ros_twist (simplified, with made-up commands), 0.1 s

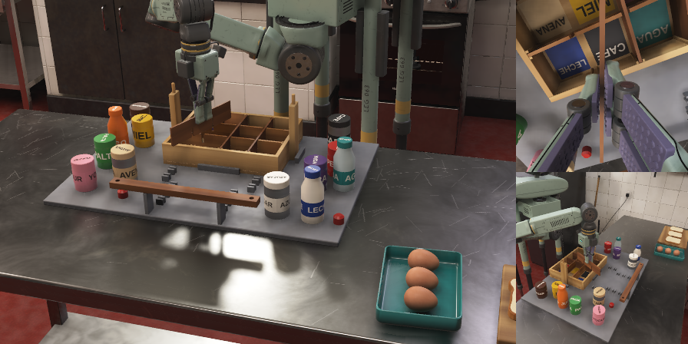R 611 -41 1017, 0 1 -100, 13 99 1, 3. Base. Camera 1924 971 1738, -74 -49 -47, -54 84 -3

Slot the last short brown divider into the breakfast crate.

twist: {linear: {x: -0.113, y: -0.063, z: 0.002}, angular: {x: 0.02, y: -0.05, z: 0.76}}
gripper: {position: 0.000}
cmd_vel: {linear: {x: 0.000, y: 0.000}, angular: {z: 0.00}}
